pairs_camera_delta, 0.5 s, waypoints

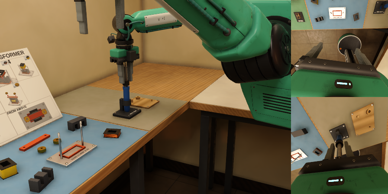R -75 -69 1226, 2 95 32, 66 -25 70, 33. L -106 -176 796, 2 95 32, 66 -25 71, 110. Base. Camera 466, -2 -95 -32

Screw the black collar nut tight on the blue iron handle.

R: position x=+0 y=+0 z=-1 rotation rx=+0.0 ry=-0.2 rz=-0.1 grip=-17 | L: position x=+0 y=+0 z=+0 rotation rx=+0.0 ry=+0.0 rz=+0.1 | base forward=+0 left=+0 turn_left=+0.0
